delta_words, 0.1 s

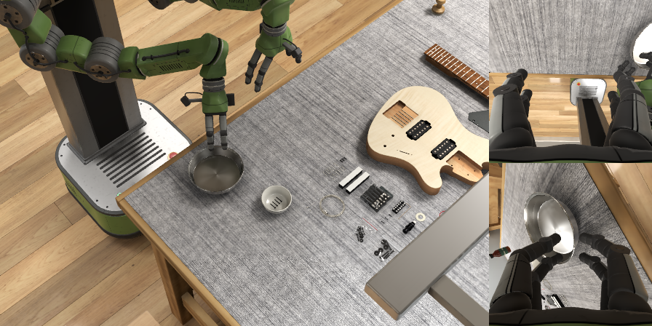R -104 1469 1058, 4 81 -58, -5 58 81, 27, tips 18 -22 146, 18 21 146, -18 22 146, -18 -21 146. L 50 1330 1197, 0 100 0, -75 0 -66, 126, tips 18 74 147, 18 -74 147, -18 -74 147, -18 74 147. Camera 1523, -2 83 56, 100 2 0

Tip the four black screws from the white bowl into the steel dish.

R right 26 up 21 near 14 tipaway 1 ccw 6 tipleft 1 close 6t500503499i500495499m500495499r500504499 L right 0 tipaway 0
